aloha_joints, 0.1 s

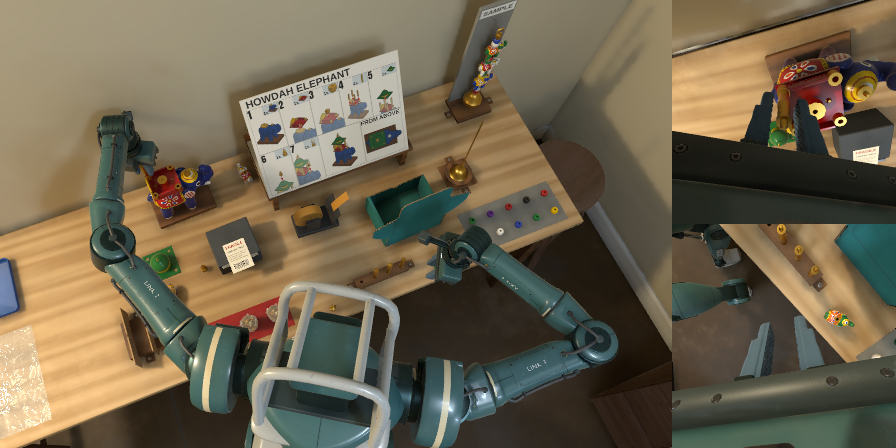R joints 99 65 -100 122 -79 75 146, 376 -210 959, -1 26 -97, 100 -1 -1, 24. L joints 104 55 -118 45 108 -83 -9, 529 557 959, 1 0 -100, 7 -100 0, 24. Torso joints 381. Base. Camera -88 -14 2325, 37 4 -93, 15 -99 2
[1.809, 0.959, -2.057, 0.784, 1.880, -1.453, -0.158, 0.22, 1.727, 1.139, -1.740, 2.133, -1.372, 1.303, 2.541, 0.21, 0.381, 0.000, 0.000, 0.000]

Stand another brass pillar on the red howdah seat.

[1.824, 0.959, -2.054, 0.783, 1.875, -1.470, -0.158, 0.22, 1.728, 1.139, -1.740, 2.133, -1.372, 1.303, 2.540, 0.21, 0.381, 0.000, 0.000, 0.000]
